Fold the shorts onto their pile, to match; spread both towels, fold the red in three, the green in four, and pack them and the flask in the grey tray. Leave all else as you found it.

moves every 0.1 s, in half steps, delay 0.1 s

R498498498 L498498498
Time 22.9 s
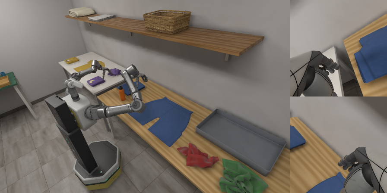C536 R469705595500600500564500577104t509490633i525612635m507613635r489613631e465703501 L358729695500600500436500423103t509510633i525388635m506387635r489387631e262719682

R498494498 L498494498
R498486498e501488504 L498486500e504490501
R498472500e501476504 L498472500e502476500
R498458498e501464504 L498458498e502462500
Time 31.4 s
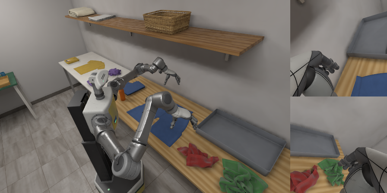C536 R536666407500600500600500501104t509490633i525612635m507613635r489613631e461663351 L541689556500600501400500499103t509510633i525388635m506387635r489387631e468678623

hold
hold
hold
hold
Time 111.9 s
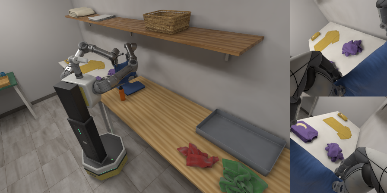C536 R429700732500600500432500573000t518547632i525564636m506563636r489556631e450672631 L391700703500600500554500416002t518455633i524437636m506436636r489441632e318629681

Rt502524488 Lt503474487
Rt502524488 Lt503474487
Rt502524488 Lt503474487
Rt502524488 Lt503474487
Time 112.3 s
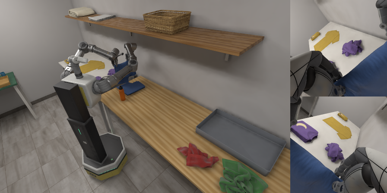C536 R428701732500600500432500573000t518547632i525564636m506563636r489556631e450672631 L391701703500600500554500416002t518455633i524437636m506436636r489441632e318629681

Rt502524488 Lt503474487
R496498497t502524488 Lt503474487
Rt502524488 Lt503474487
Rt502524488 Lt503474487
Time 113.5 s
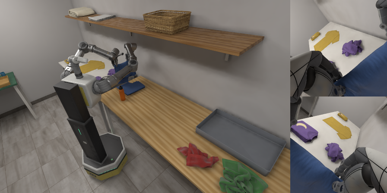C536 R428701732500600500432500573000t518547632i525564636m506563636r489556631e450672631 L391701703500600500554500416002t518455633i524437636m506436636r489441632e318629681

Rt502524488 Lt503474487
Rt502524488 Lt503474487
Rt502524488 Lt503474487
Rt502524488 Lt503474487
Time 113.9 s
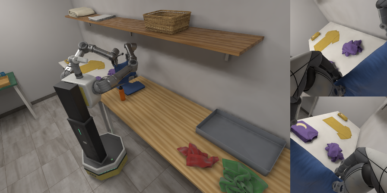C536 R428701732500600500432500573000t518547632i525564636m506563636r489556631e450672631 L391701703500600500554500416002t518455633i524437636m506436636r489441632e318629681

Rt502524488 Lt503474487
Rt502524488 Lt503474487
Rt502524488 Lt503474487
Rt502524488 Lt503474487
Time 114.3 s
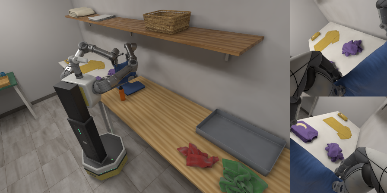C536 R428701732500600500432500573000t518547632i525564636m506563636r489556631e450672631 L391701703500600500554500416002t518455633i524437636m506436636r489441632e318629681

Rt502524488 Lt503474487
Rt502524488 Lt503474487
Rt502524488 Lt503474487
Rt502524488 Lt503474487
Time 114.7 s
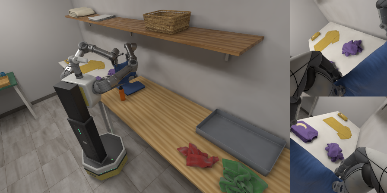C536 R428701732500600500432500573000t518547632i525564636m506563636r489556631e450672631 L391701703500600500554500416002t518455633i524437636m506436636r489441632e318629681

Rt502524488 Lt503474487
Rt502524488 Lt503474487
Rt502524488 Lt503474487
R494502497t502524488 L494504497t503474487
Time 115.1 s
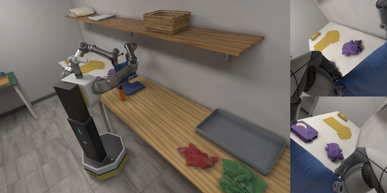C536 R428701732500600500432500573000t518547632i525564636m506563636r489556631e450672631 L391701703500600500554500416002t518455633i524437636m506436636r489441632e318629681

R490512496t502524488 L490512498t503474487
R484524497t502524488 L486524498t503474487
R482532497t502524488 L482532497t503474487
R482538497500498500500t502524488 L482538497500498500500t503474487
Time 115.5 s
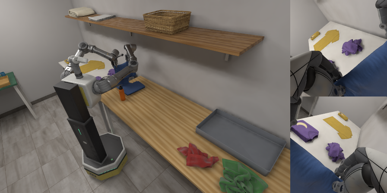C536 R427704732500600500432500573000t518547632i525564636m506563636r489556631e451674631 L390704703500600500554500416002t518455633i524437636m506436636r489441632e317630682

R485538495t502524488 L484540497t503474487
R486538496t502524488 L488540498t503474487
R490538496t502524488 L490538496t503474487
R492540497t502524488 L492542497t503474487
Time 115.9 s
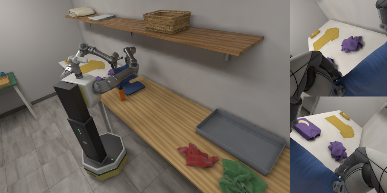C536 R424713732500600500431500573000t518547632i525564636m506563636r489556631e452679630 L387713703500600500555500417002t518455633i524437636m506436636r489441632e317634685

R496544497t502524488 L494546497t503474487
R498546498t502524488 L498546498t503474487
R498546498t502524488 L498546498t503474487
R499536496502498500500t502524488e500518500 L498536498t503474487e514522504
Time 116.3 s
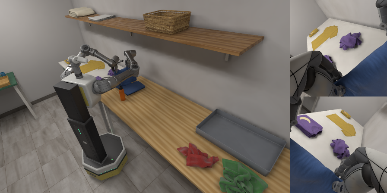C536 R424722732500600500431500573000t518547632i525564636m506563636r489556631e452685630 L387723703500600500555500417002t518455633i524437636m506436636r489441632e318639687

R501524492504498501500t502524488 L501524494t503474487
R509510483506500503500t502524488 L509510483t503474487
R519504473507500505500t502524488 L519504473t503474487
R528500462509500508500t502524488 L526502466t503474487
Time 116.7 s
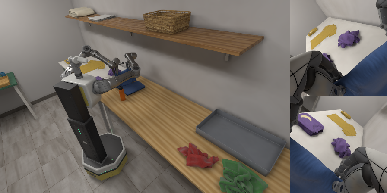C536 R425727730498600503431497572000t518547632i525564636m506563636r489556631e455688627 L388728701500600500555500417002t518455633i524437636m506436636r489441632e320641687

R533502457509500508500t502524488 L531502460t503474487
R533502459507500507500t502524488 L531502460t503474487
R530502462505500507500t502524488 L528502462t503474487
R526502464505500505500t502524488 L526504466t503474487
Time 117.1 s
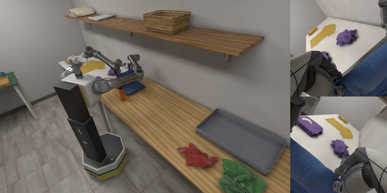C536 R432728723493599508431489572000t518547632i526564636m506563636r489556631e464693617 L395728693500600500555500417002t518455633i524437636m506436636r489441632e327643684

R526504466505500505500t502524488 L524504465t503474487
R526504466505500505500t502524488 L524504465t503474487
R526504466505500505500t502524488 L524504467t503474487
R526506466505500505500t502524488 L524506467t503474487
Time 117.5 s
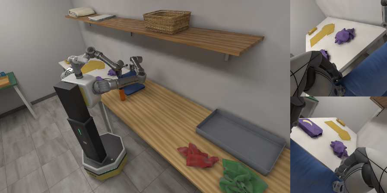C536 R438729716490599513432484572000t518547632i526564636m506563636r489556631e469696608 L400730687500600500555500417002t518455633i524437636m506436636r489441632e334644681

R524508467505498505500t502524488e516512466 L524506467t503474487
R524510467505500505500t502524488e516510466 L523510469t503474487
R521512469505500505500t502524488 L521514471t503474487
R514510476503500505500t502524488 L513512480t503474487
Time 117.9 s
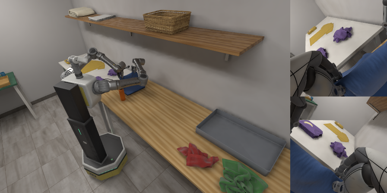C536 R443732709486598517433479571000t518547632i526564636m506563636r489556631e473698600 L406732680500600500555500417002t518455633i524437636m506436636r489441632e340646677

Rt502524488 L504504490t503474487
Rt502524488 L496498497t503474487
R496496501t502524488 Lt503474487
Rt502524488 Lt503474487
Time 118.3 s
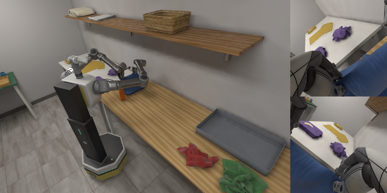C536 R445733708485597518433477570000t518547632i526564636m506563636r489556631e475700596 L407733679500600500555500417002t518455633i524437636m506436636r489441632e342648676

Rt502524488 Lt503474487
Rt502524488 Lt503474487
Rt502524488 Lt503474487
Rt502524488 Lt503474487
R499500496502500500500t502524488 L499500496t503474487
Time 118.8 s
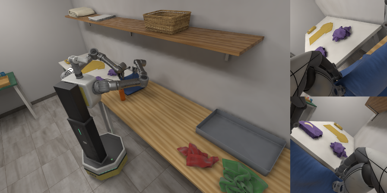C536 R445733707485597518433477570000t518547632i526564636m506563636r489556631e475700596 L408733678500600500555500417002t518455633i524437636m506436636r489441632e342648676

R508508485504500503500t502524488 L508510485t503474487
R518518475506500503500t502524488 L518518475t503474487e528514480
R523524469505500505500t502524488 L521522471t503474487
R523524469505500505500t502524488 L521522471t503474487
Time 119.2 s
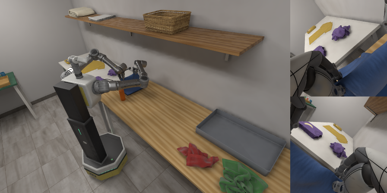C536 R447735705483597520433474570000t518547632i526564636m506563636r489556631e476701593 L409735676500600500555500417002t518455633i524437636m506436636r489441632e345649674

R519524473505500505500t502524488 L518524475t503474487
R516526474506500503500t502524488 L516526474t503474487
R516526474506500503500t502524488 L516528476t503474487
R518526475503500505500t502524488 L516528476t503474487
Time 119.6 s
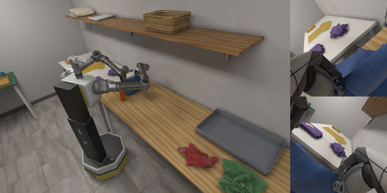C536 R451741700480595524434469569000t518547632i526564636m506563636r489556631e477706585 L414741671500600500555500417002t518455633i524437636m506436636r489441632e351653670

R518530477503500505500t502524488 L516528476t503474487
R516532476503500505500t502524488 L516530476t503474487
R514532478506500503500t502524488 L514532478t503474487
R514530478t502524489 L513532480t503474487
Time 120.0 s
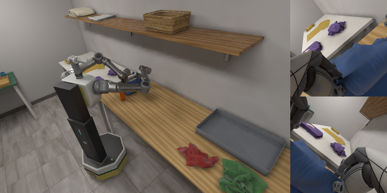C536 R455747695477594526435465568000t518547632i526564636m506563637r489556631e478710580 L418747666500600500555500417002t518455633i524437636m506436636r489441632e355658667

R513532480504500503500t502524489e498516488 L513532480t503474487e518546491
R513534480t502524489 L511532480t503474487e512560498
R513534482502500502500t502524488 L511534482t503474487e510566500
R511536482502500502500t502524488r500499500 L511536484t503474487e511566496
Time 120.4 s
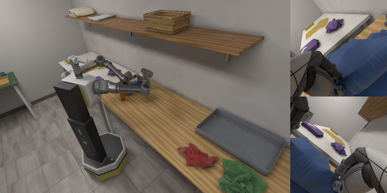C536 R459754691476593529436462567000t518548632i526565636m506564637r489556632e478714576 L421754662500600500555500417002t518455633i524437636m506436636r489441632e359667665

R511534484504500503500t502524488 L511536484t503474487e512556490
R511534484t502524488 L509534483t503474487e508552491
R506526487t502524488e496514499 L506526489t503474487e505548493
R504520490t502524488e494516501 L501520492t503474487e503540494
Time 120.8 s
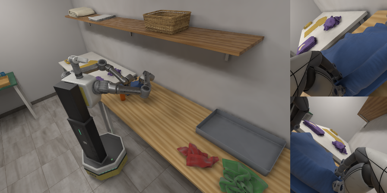C536 R462762688474592531437460566000t518548632i526565636m506564637r489556632e477718573 L424762659500600500555500417002t518455633i524437636m506436636r489441632e361678664

R501506496502500500500t502524488e495512505 Lt503474487
Rt502524488 L498502498t503474487
Rt502524488 L498498498t503474487
Rt502524488 Lt503474487
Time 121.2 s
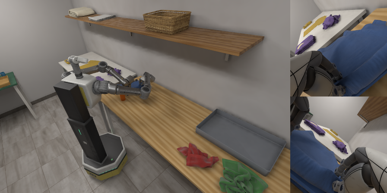C536 R462764687474591531437459566000t518548632i526565636m506564637r489556632e476720572 L425764658500600500555500417002t518455633i524437636m506436636r489441632e361683663

Rt502524488 Lt503474487
R498498500t502524488 Lt503474487
Rt502524488 Lt503474487
R498498500t502524488 Lt503474487
Rt502524488 Lt503474487
R498498500t502524488 Lt503474487
Rt502524488 Lt503474487
Rt502524488 Lt503474487
R498502500t502524488 L498502498t503474487
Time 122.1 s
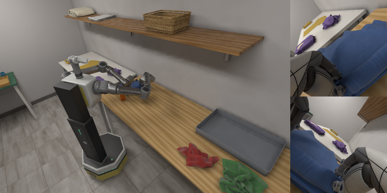C536 R462764687474591531437459566000t518548632i526565636m506564637r489556632e476720572 L425764658500600500555500417002t518455633i524437636m506436636r489441632e361683663

R498506498t502524488 L499506496t503474487
R501510496t502524488 L499510496t503474487
R501512496t502524488i496479492 L499510496t503474487
R501508496t502519491i497482493m500488495r500500499 L499508494t502478490i498516494m500511495
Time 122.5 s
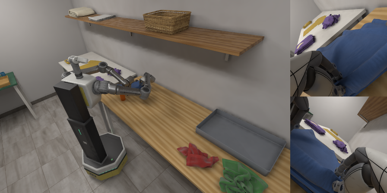C536 R463766687474591531437459566000t518548632i526565636m506564637r489556632e476720572 L425766658500600500555500417002t518455633i524437636m506436636r489441632e361684663

R501502494t500507497i498488496m500493496r500503500 L501504494t500491497i499509497m500507497r500499500
R503498492t498492502i499498499m500500499r500508500 L501502494t499506501i500500499m500500499r500493500
R503496494i499497499m500498498r500505500 L501502492t499506502i500501500m500502499r500496499
R503496494t498489502i500501499m501501499r500507500 L501502492t498510501i500498500m500499499r500494499
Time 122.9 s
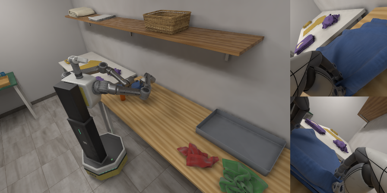C536 R463767686474591531437459566004t517543633i525563636m506564636r489561632e476721571 L426766657500600500555500417006t517458633i525437635m506435636r489438632e362684662

R501496494i500500499m501500499r500502500 L501500494t499506501i500499500m500501499r500499500
R501496494t499492501i500504500m501504500r500504500 L501500494t499507500i500495500m500498499r500496500
R501494496t500499500i500502500m500502500r500501500 L501498494t500503500i500497500m500500499r500499500
R501494494t500498500i500505501m500504501r500504500 L501498494t499505499i500494500m501497499r500496500
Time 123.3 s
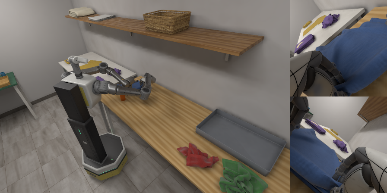C536 R464767685474591531437459566016t516533635i525565635m507565635r488566631e476721571 L427767656500600500555500417018t515468635i525434635m506433635r489434631e363685661

R501494494t500501499i500501500m499501500r500501500 L501498494t500499500i500496500r500498500
R501494494t500497500i500504500m500504500r500504500 L501498494t500501500i500493500m500495500r500495500
R501494496t500500499i500499500m500500499r500501500 L501498496r500497500
R501496496t499497500i500503500m500503500r500504500 L501498496t499504500i500492500m500494500r500494500
